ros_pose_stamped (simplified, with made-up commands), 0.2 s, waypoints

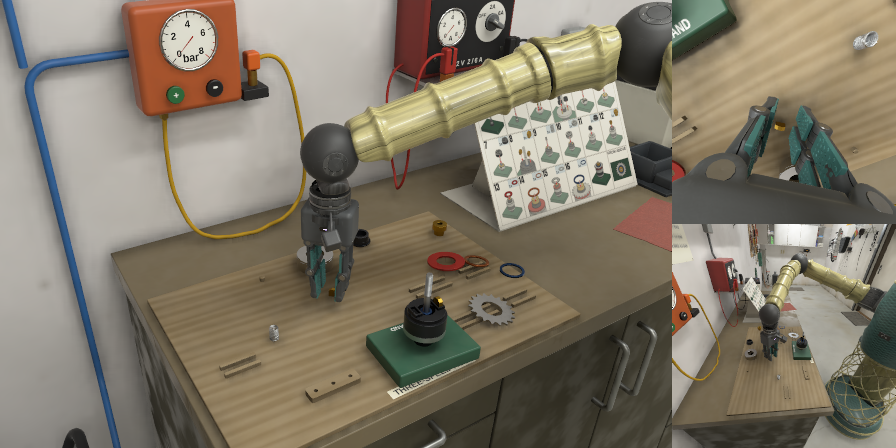R 778 -204 50, 0 0 -100, 92 40 0, 27. Camera 251 449 654, 53 -68 -51, -78 -62 1
pose: {position: {x: 0.7780, y: -0.2041, z: 0.0498}, orientation: {x: -0.547, y: -0.837, z: 0.000, w: 0.001}}
gripper: {position: 0.0272}

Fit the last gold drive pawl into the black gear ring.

pose: {position: {x: 0.7765, y: -0.2030, z: 0.0336}, orientation: {x: -0.547, y: -0.837, z: 0.000, w: 0.001}}
